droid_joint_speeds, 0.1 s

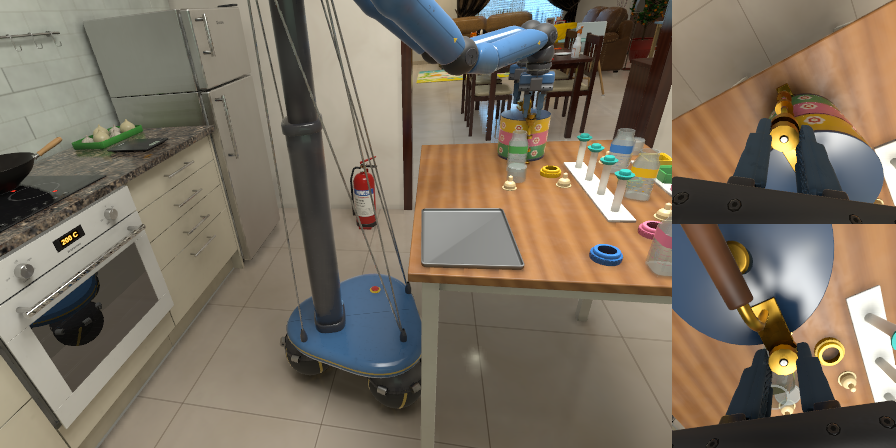R joints -25 43 56 0 -98 143, 618 34 172, 0 0 -100, 89 -46 0, 27. L joints 0 41 58 0 -100 -143, 666 212 171, 0 0 -100, 60 -80 0, 27. Torso joints 803. Base. Camera -29 -1204 519, -2 88 -48, 99 -4 -10

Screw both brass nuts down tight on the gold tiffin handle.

[-0.01, 0.00, 0.01, 0.00, -0.01, 1.69, 0.55, 0.00, -0.05, 0.10, -0.01, 0.01, -1.68, 0.61, 0.000, 0.000, 0.000, 0.00]
